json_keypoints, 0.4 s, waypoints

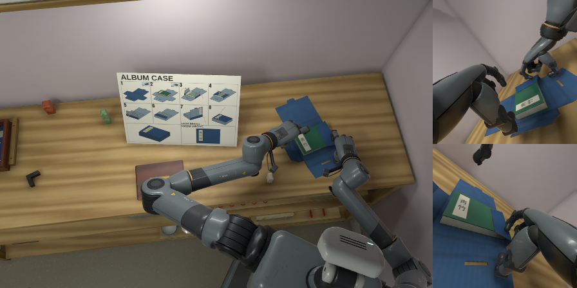R 591 41 798, 28 12 -95, 87 39 30, 29, tips 17 15 108, 27 77 109, 6 44 75, -13 40 67. L 533 191 871, 45 -25 -86, -74 43 -52, 37, tips 18 -10 114, 27 -83 116, 6 -44 75, -13 -40 66. Base. Camera -114 195 2209, 34 17 -93, 44 -90 0
{"right": {"points": [557.9, 26.6, 912.9, 569.9, 31.3, 791.2, 612.1, 50.3, 805.7], "thumb": [16.9, 15.3, 108.2], "index": [26.7, 76.9, 109.1], "middle": [5.6, 43.7, 74.9], "ring": [-13.1, 40.0, 66.7]}, "left": {"points": [478.6, 221.1, 973.5, 511.4, 203.2, 855.9, 553.7, 178.6, 885.3], "thumb": [17.6, -9.7, 114.0], "index": [27.1, -82.8, 115.6], "middle": [5.6, -43.8, 75.1], "ring": [-13.1, -40.0, 66.3]}, "base": [0.0, 0.0, 0.000]}

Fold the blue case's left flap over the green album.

{"right": {"points": [560.4, 27.3, 902.3, 570.0, 29.9, 780.3, 612.2, 48.8, 793.5], "thumb": [17.2, 14.9, 108.2], "index": [26.8, 76.0, 111.7], "middle": [5.6, 43.7, 75.0], "ring": [-13.2, 39.8, 66.3]}, "left": {"points": [465.9, 237.3, 934.8, 488.6, 225.0, 814.2, 533.1, 199.1, 838.7], "thumb": [16.9, -10.0, 113.9], "index": [27.1, -83.1, 116.3], "middle": [5.6, -42.9, 74.9], "ring": [-13.1, -39.9, 66.2]}}
